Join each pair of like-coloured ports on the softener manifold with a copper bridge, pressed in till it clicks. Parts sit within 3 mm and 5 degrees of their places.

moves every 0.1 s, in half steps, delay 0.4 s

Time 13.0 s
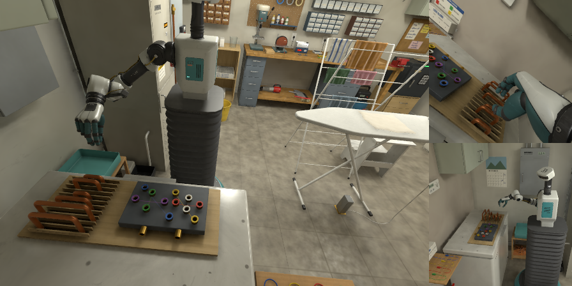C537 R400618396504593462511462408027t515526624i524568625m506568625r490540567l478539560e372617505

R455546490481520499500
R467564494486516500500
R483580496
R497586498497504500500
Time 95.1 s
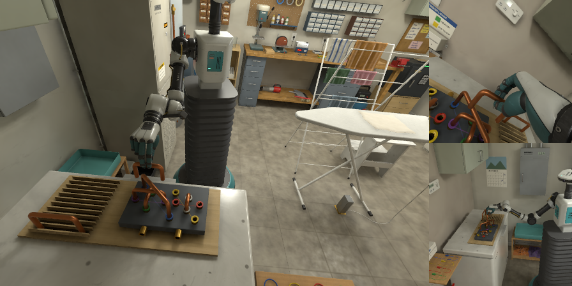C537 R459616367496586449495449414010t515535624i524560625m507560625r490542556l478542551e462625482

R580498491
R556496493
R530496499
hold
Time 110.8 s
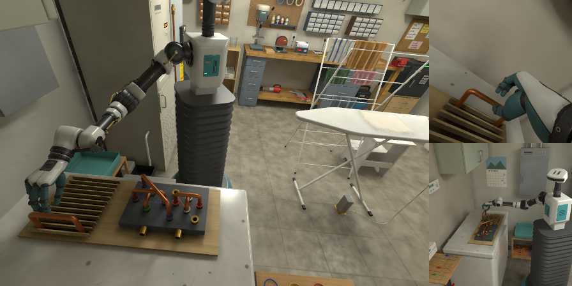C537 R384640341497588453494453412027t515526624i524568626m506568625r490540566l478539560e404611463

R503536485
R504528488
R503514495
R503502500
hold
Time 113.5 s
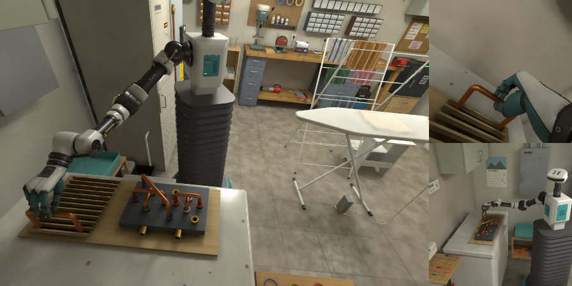C537 R384641337497588453495453412009t515533624i524558626m506558625r490540561l479540555e408610459

R545416513500510500500r500501499l500501499
R578448521500518500500
R605480525500524500500
R612490526500528500500r500501499
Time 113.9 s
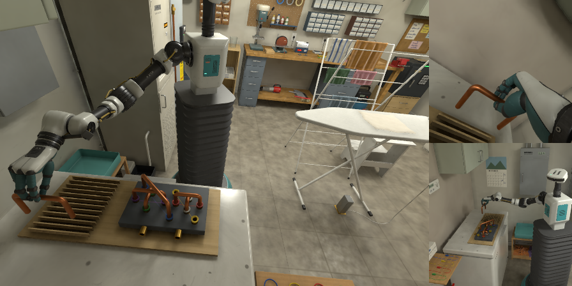C537 R384620337497588453495453412009t515534624i524558626m506558625r490541558l478540552e403604459

R616498526500528500500
R616498526500528500500
R615500528500528500500
R618498528500528500500
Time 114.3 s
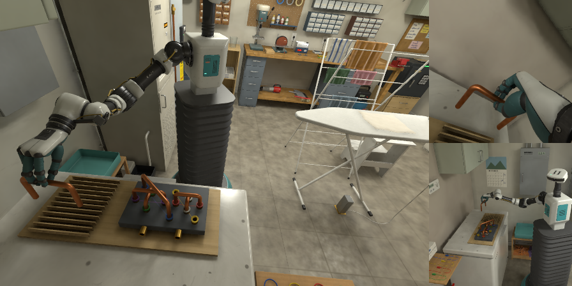C537 R396609340492588454486453413009t515534624i524558626m506558625r490542557l478541551e405607459

R618498528500528500500
R618498528500528500500
R616500526502526501500
R615500525502526501500
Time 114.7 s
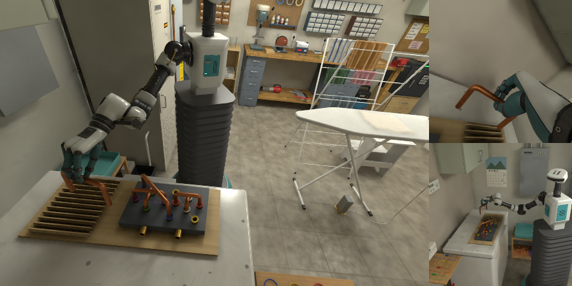C537 R421609346482588456467453418009t515534624i524558626m506558625r490542556l478541551e431621455

R615498525502528501500
R613498527500528500500
R615498528500528500500
R612498528500526500500
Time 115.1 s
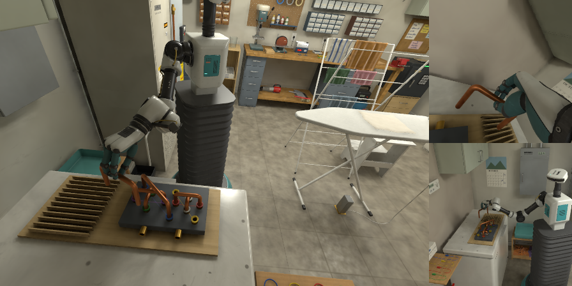C537 R440610350476588459454453425009t515534624i524558626m506558625r490542556l478541551e452625453

R609496526500526500500
R600496525499524502500
R579496520500520500500
R557498513500514500500
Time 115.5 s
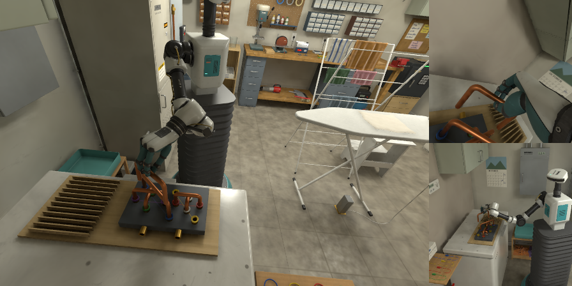C537 R462610355469588465441453434009t515534624i524558626m506558625r490542556l478541551e476622454

R529496508
hold
hold
hold
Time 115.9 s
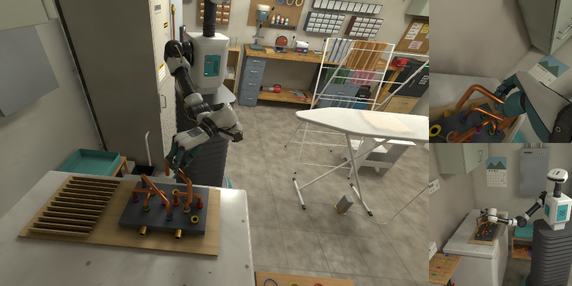C537 R481610360463588471431453445009t515534624i524558626m506558625r490542556l478541551e492615455

hold
hold
hold
R500496503
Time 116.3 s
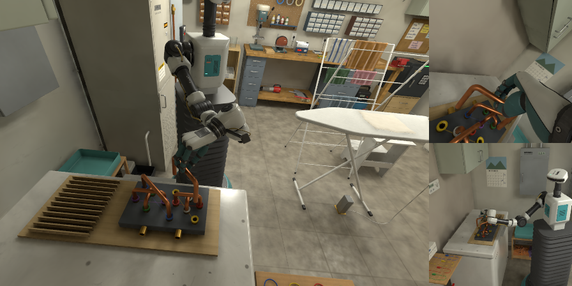C537 R485610360462588472429453447009t515534624i524558626m506558625r490542556l478541551e494613455

R499496502
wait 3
R502514504
R502534504
R502558504
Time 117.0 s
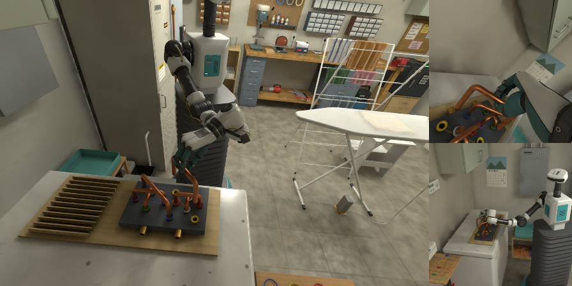C537 R485611360462588472430453447009t515534624i524558626m506558625r490542556l478541551e494613455

R502566501500502500500
R500574503
R500568503
R502556504t502523491m500490496r499501500
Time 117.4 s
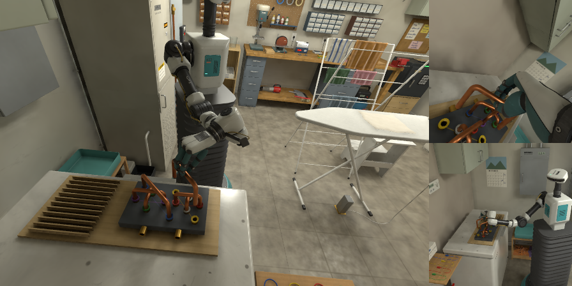C537 R485615360462588472430453447009t515534624i524558626m506558625r490542556l478541551e493614456

R503538502
R502518504
hold
R500494503
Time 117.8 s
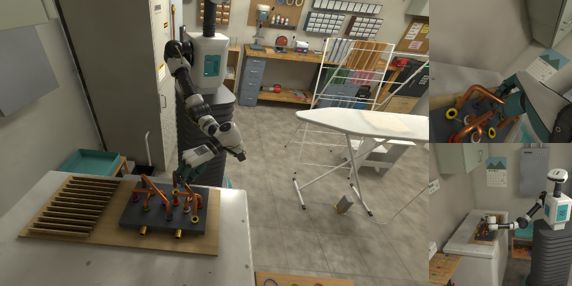C537 R485630360462588472429453448009t515534624i524558626m506558625r490542556l478541551e492618458

hold
hold
hold
hold
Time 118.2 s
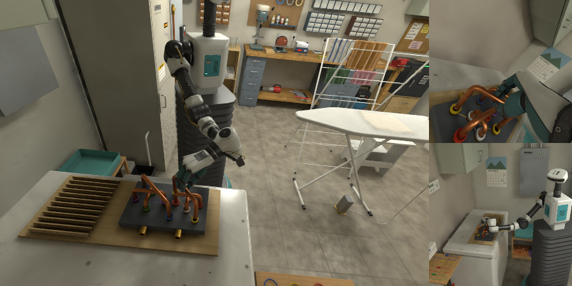C537 R485634360462588472429453447009t514534624i524558626m507559626r489543556l478541551e491620459

R503500502500504500500
R503504502500508503500
R503506502
R502508501
R502508501
R500508503
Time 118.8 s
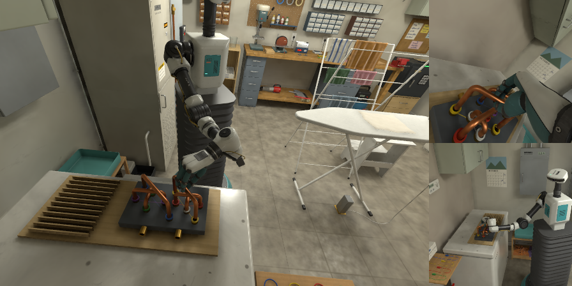C537 R485634360462588473429453448009t514534624i524558626m507559626r489543556l478541551e491619459

R502506504
R500506503
R500506503
R500506503
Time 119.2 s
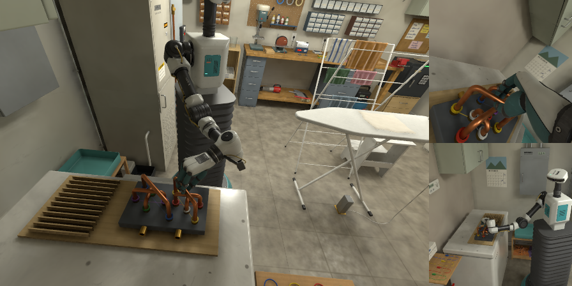C537 R485636360460588474428452450009t514534624i524558626m507559626r489543556l478541551e491618458

R502504504
hold
hold
Rt503518494i499491497m499491496
